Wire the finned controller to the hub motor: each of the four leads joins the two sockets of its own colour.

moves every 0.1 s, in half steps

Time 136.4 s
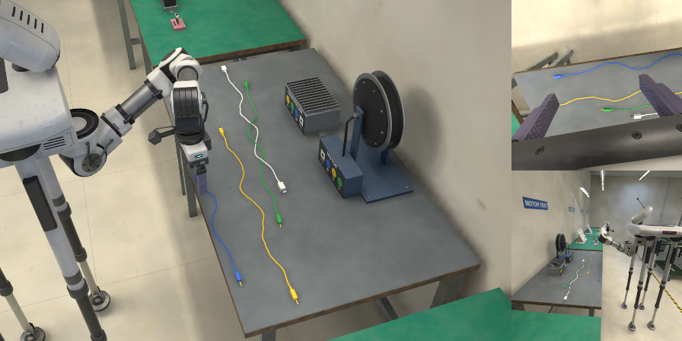C543 R459743500500600500462500592110e443715583

hold
B500502500
B500509500
B501518500
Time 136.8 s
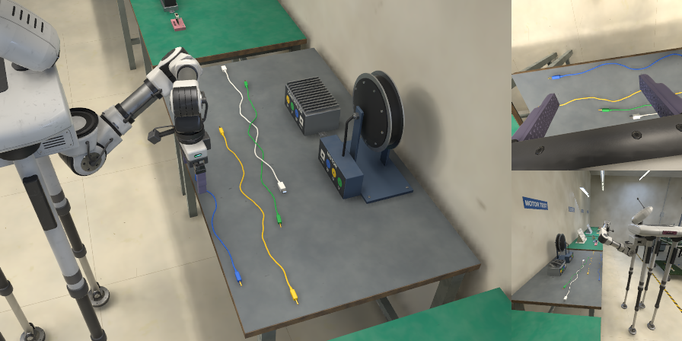C543 R458743502500600500462500592110e442715584

B501526500
B501532500
B501535500
B502536500
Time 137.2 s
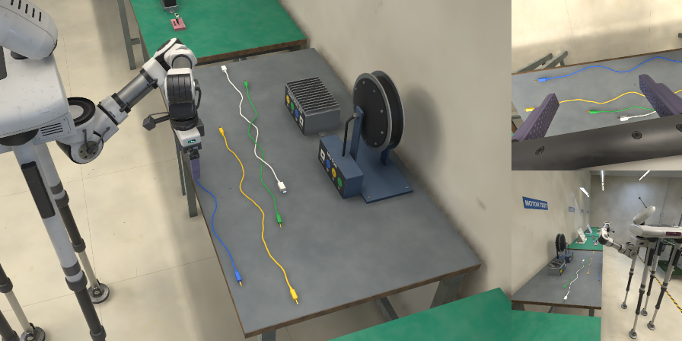C543 R453743515500600500462500592110e437715596

B502535500
B501532500
B501526500
B500518500
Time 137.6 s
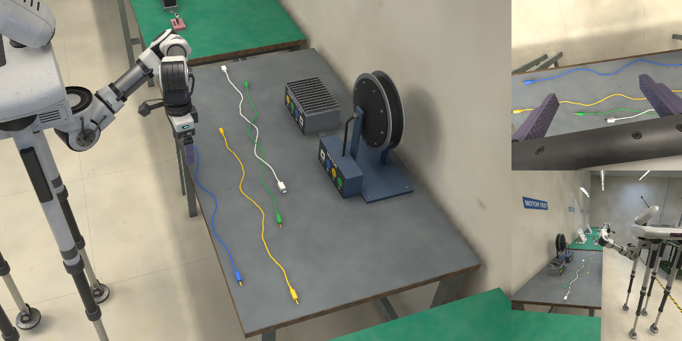C543 R448743528500600500462500592110e433715609

B500510500
hold
hold
hold
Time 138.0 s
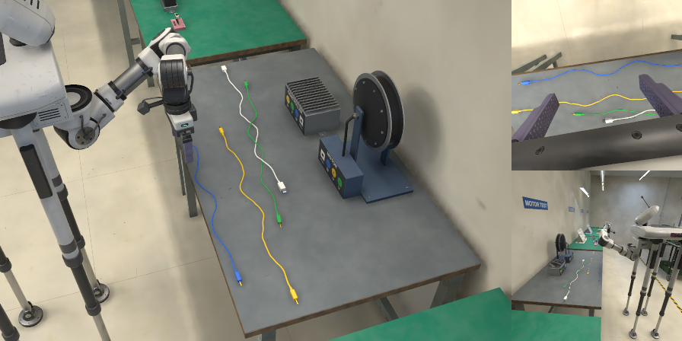C543 R448743529500600500462500592110e432715612

hold
hold
R506504504499492503460
R514508511496484506460
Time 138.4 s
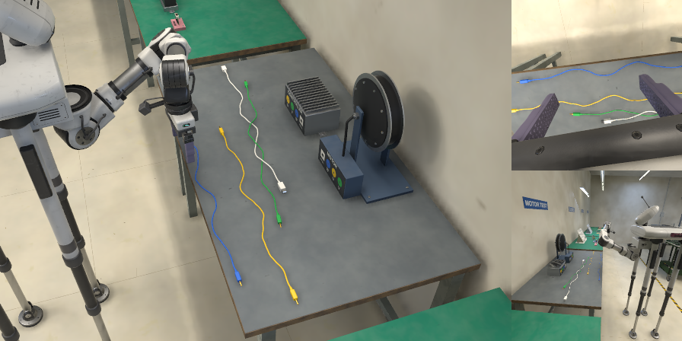C543 R449743529499600500458500591110e432715612

R524514517494476510460
R534520523493470513500
R547528530493468513500
R556532535491468513460
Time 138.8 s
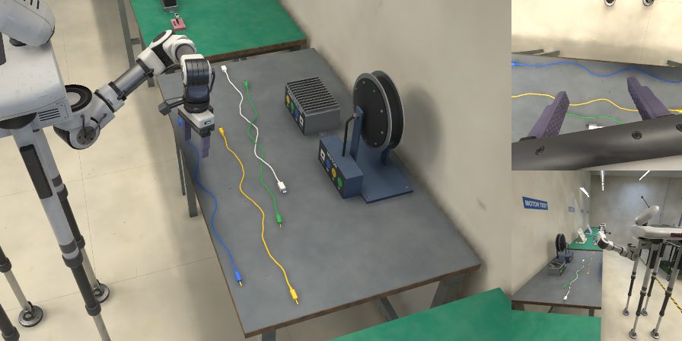C543 R457748535490599493439500580073e431720616

R559534537490466512460
R563536540489466510461
R565538539489468510500
R564538537488468508500
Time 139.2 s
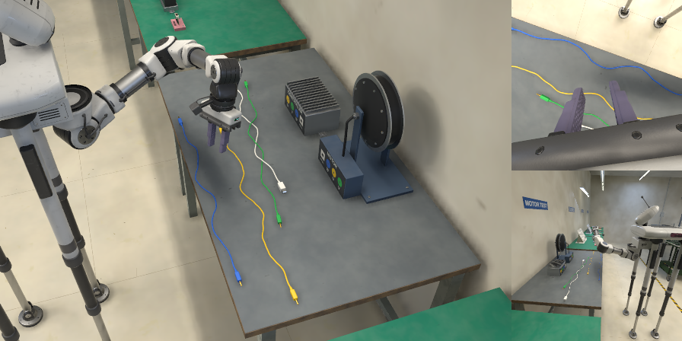C543 R469755542485597483424500564034e430728622

R564540537488466508500
R564540537486466507500
R564540537486468507500
R565542536488468506500
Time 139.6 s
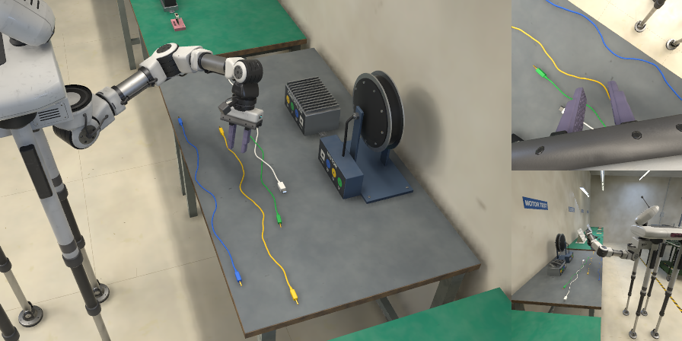C543 R485765551485594468409500541031e429736626

R565544535487466505500
R565546535486466503500
R565546535486466503500
R563548531485466501500
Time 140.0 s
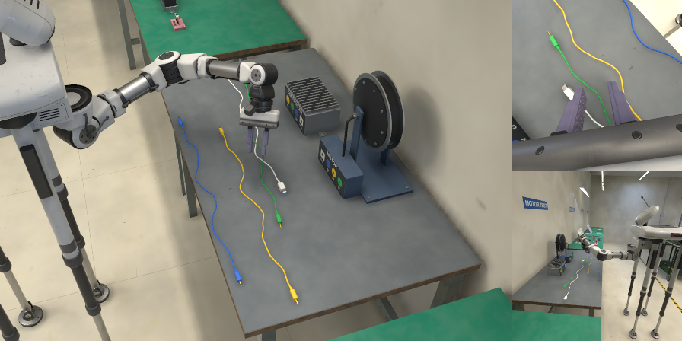C543 R499775559492589455401499516031e428745628

R559552528485466501500
R554552527485468501500
R546550519486468498500
R539546514485466497500
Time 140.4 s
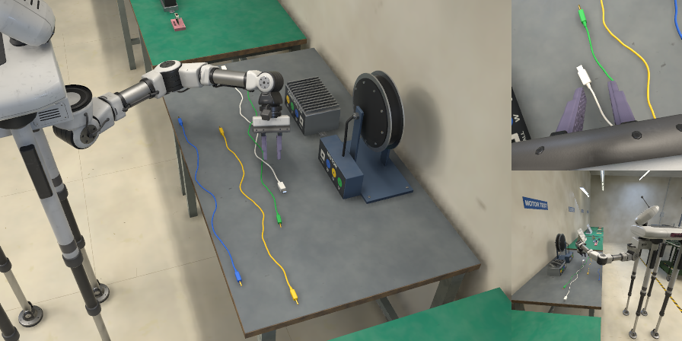C543 R510786563505583445400500492031e427754630

R526540507485466497500
R519534502485468497500
R513524500489476496500
R506516499492484497500
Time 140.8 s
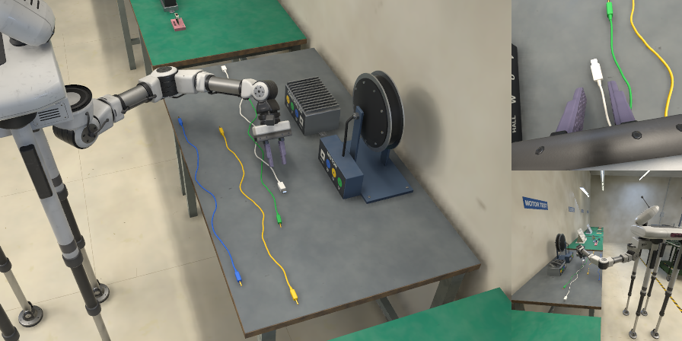C543 R514793564518577439404500471031e422762634

R502508499496490500500
hold
hold
hold
R503506487
